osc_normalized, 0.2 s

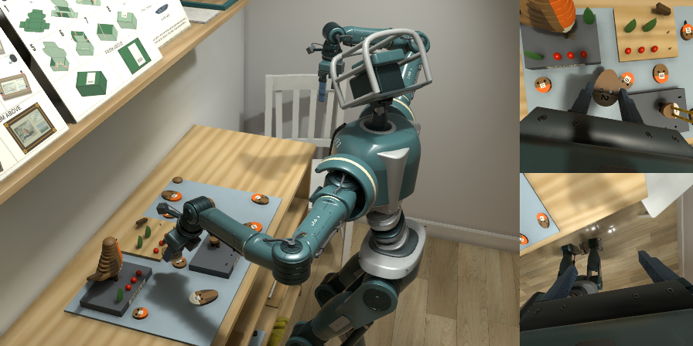R 287 -302 1187, 0 0 -100, 0 -100 0, 110. L 438 448 962, 46 -7 -88, -15 -99 -1, 44. Base. Camera -300 1431 1979, 37 -76 -53, -89 -45 2

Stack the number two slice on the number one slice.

[0.000, 0.000, 0.000, 0.000, 0.000, 0.000, -1.00, -0.017, -0.103, 0.091, 0.002, 0.000, 0.396, 0.37, 0.000, 0.000, 0.000]
